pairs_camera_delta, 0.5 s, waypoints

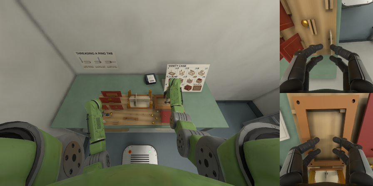R 268 67 927, 0 56 83, 0 83 -56, 34, tips 18 -25 146, 18 25 147, -18 25 146, -18 -25 146. L -344 209 787, -23 51 83, -12 83 -54, 17, tips 18 17 146, 18 -17 146, -18 -17 146, -18 17 146. Base. Head 0 56. Camera 872, 0 -56 -83

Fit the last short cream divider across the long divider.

R: position x=+0 y=+0 z=+0 thumb thumb_x=+0 thumb_y=+0 thumb_z=+0 index index_x=+0 index_y=+1 index_z=+0 middle middle_x=+0 middle_y=+0 middle_z=+0 ring ring_x=+0 ring_y=+0 ring_z=+0 | L: position x=-24 y=+18 z=-2 rotation rx=-0.4 ry=-5.2 rz=-4.8 grip=+1 thumb thumb_x=+0 thumb_y=+0 thumb_z=+0 index index_x=+0 index_y=+0 index_z=+0 middle middle_x=+0 middle_y=+0 middle_z=+0 ring ring_x=+0 ring_y=+0 ring_z=+0 | base forward=+0 left=+0 turn_left=+0.0 | head pan=+0.2 tilt=+0.0
